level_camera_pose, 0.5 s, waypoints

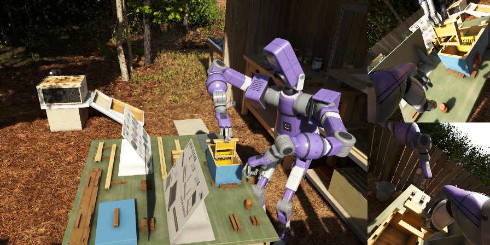R 225 730 1300, 1 99 -13, 13 -13 -98, 15, tips 15 33 124, 24 62 125, 7 63 125, -10 42 56. L 337 811 1095, 0 100 0, 96 0 -29, 33, tips 15 -23 125, 23 -70 125, 6 -70 126, -10 -40 66. Base. Camera 988, 0 44 90, 100 -1 0
R556682575501599487513487402015t500500500i500500500m500500500r500500500 L584703524500600500596500471033t500500500i500500500m500500500r500500500 B500500500

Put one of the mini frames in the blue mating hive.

R561685571502599486513486402001t502517494i499492497m499493497r500500501 Lm500499500
